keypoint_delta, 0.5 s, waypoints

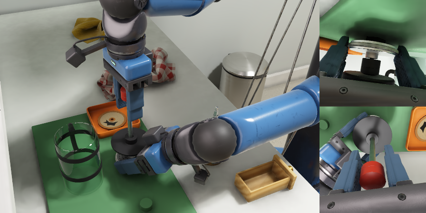R -56 419 534, 0 100 0, -54 0 84, 36. L -54 548 531, -67 61 42, -53 0 -85, 70. Base. Camera 579, 0 62 79, 100 -1 0

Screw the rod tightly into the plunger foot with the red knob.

R500502500491500516507501481 L500503500504500505497501495 B500500500
